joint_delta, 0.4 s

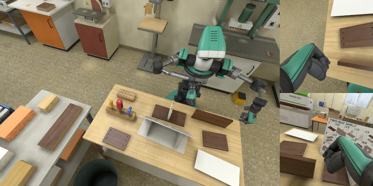R joints 103 42 -86 127 34 -73 108, 529 13 188, 35 43 -83, 94 -14 31, 0, tips 21 44 80, 17 47 124, 6 44 74, -10 40 66, -22 38 60. L joints 103 69 -72 92 -100 99 -121, 532 380 188, -26 -28 -92, -74 -56 38, 0, tips 21 -44 80, 18 -47 124, 7 -44 74, -10 -41 66, -22 -39 60. Torso joints 176. Base. Camera 1310 -230 1209, -57 -19 -80, -35 94 3

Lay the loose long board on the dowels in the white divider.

R500500500500499500501512t497481536i500536504m499514532r500500501l500500500 Lt500500500i500500500m500500500r500500500l500500501 B500500500
